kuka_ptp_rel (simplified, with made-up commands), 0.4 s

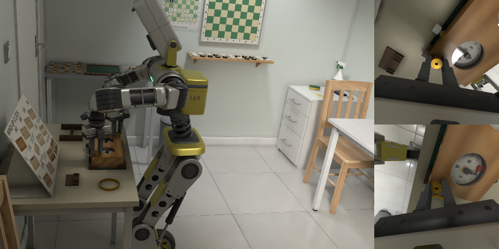R joints 54 38 -80 138 -119 101 151, 245 -107 74, 0 0 -100, 83 55 0, 22. L joints 96 31 -117 119 -97 66 -158, 345 99 74, 0 0 -100, -91 -42 0, 24. Torso joints 405. Base. Camera 379 1680 854, -24 -90 -37, -97 21 11

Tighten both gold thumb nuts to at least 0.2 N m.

R: PTP_REL {A1 -0.01, A2 -0.02, A3 0.01, A4 -0.03, A5 0.00, A6 0.01, A7 0.11}
R: GRIP(37.2)
L: PTP_REL {A1 -0.04, A2 0.09, A3 0.03, A4 0.07, A5 -0.11, A6 -0.05, A7 0.29}
L: GRIP(38.7)
